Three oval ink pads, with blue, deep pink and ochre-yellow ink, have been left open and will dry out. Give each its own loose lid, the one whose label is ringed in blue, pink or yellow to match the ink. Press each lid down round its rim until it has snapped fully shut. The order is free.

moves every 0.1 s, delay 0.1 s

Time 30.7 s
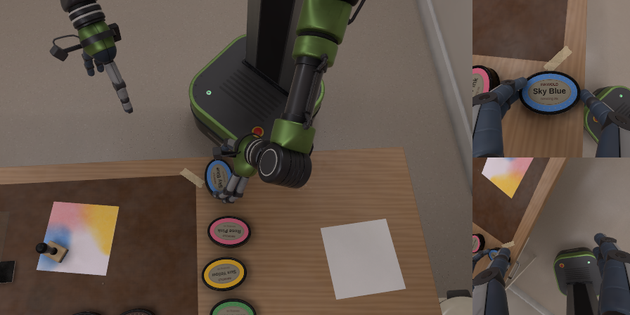C569 R429678355496596472437520575126t500425646i512574647m488574647e456624463 L487711316448585489491507599088t500553645i512454647m488443647e538622378

L499483501499501499500t500501500i500497500m500499500
L497486501499502497500t500495500i500502499m500504500
L496492501499502496500t500487500i500510499m500512500
L495496501500502496500
L496499500500502497500t500495500i500505500m500512500
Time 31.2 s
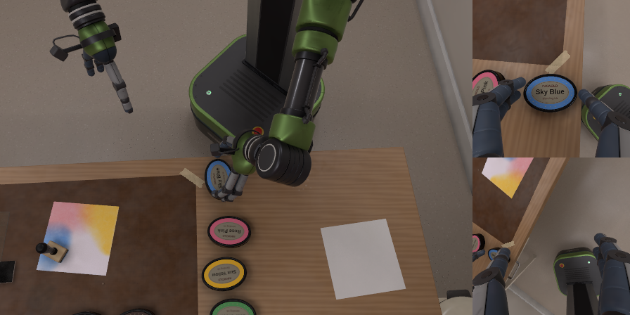C569 R429678355496596472437520575126t500425646i512574647m488574647e456624463 L487707316450586489492508599082t500549645i512455647m488446647e538623381

L498500500t500499500m500505500
L499503501t500493500i500506500m500504500
L500506501t500497500i500502500m500503500
L500509501t500499500i500501500m500501500
L500510501t500501500m500504500
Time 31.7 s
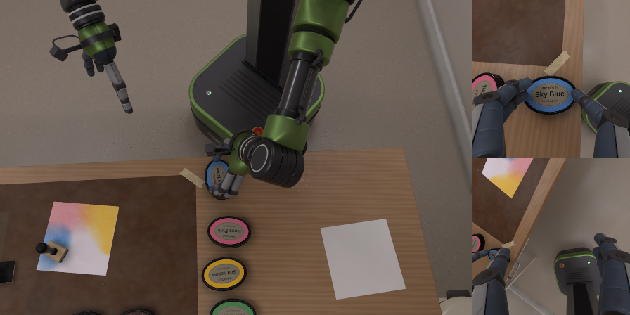C569 R429678355496596472437520575126t500425646i512574647m488574647e456624463 L486708316452587490494508600061t500539645i512463647m488458647e537622379

L500510501m500504500
L501511502
Lm500504500
Lt500499501m500504500
Lm500505501
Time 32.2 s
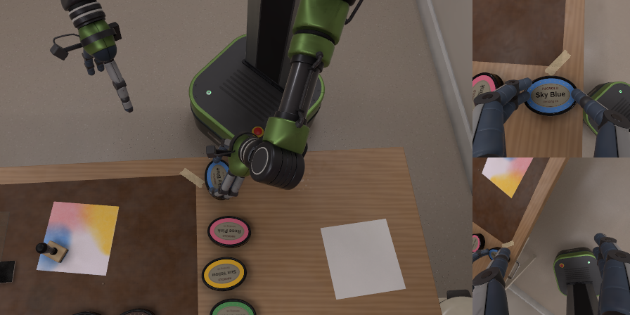C569 R429678355496596471437520575126t500425646i512574647m488574647e456624462 L486708316451587491494508600063t500540645i512462647m488459646e537621377

hold
hold
L500500503499498499500m500506501
L501487504499496499500t500498502
L503468507499489500500
L506448511499483500500t500499501m500502500
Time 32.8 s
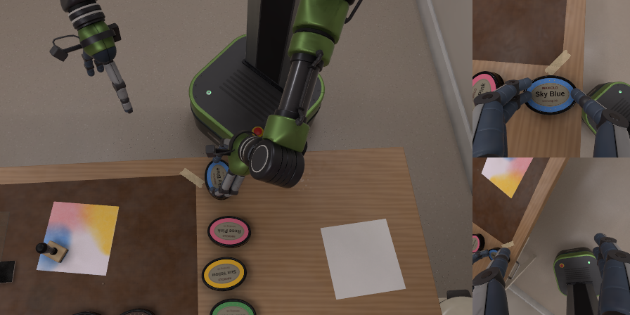C569 R428678355496596472437520575126t500425646i512574647m488574647e456625462 L486706316453587489490508599059t500539647i512462647m488464647e538623381

L513439522499477500500t500500499m500498499
L518439531500476500500t500503499i500497500m500495499
L519450532500479501500t500512499i500489500m500486500
L517461528500484501500t500519500i500481500m500479500
L513473520t500525500i500477500m500475500
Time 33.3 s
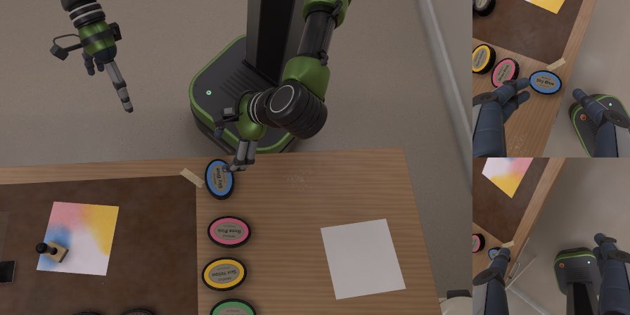C569 R429677355496596471437520575126t500425646i512574647m488574647e456624463 L492684325458587475462508592080t500549646i512453647m488452647e546626405

L509482513t500525499i500477500m500478500
L505490508t500517499i500485500
L503495505t500509499i500489499m500490499
hold
hold
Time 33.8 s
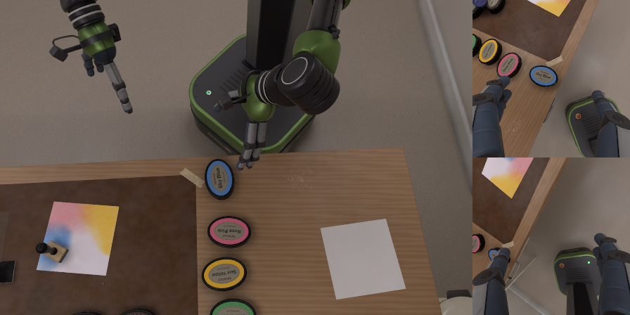C569 R429678355496596472437520575126t500425646i512574647m488574647e456624463 L494680328459587473459508591126t500575645i512427647m488427647e547626411

hold
hold
hold
hold
hold
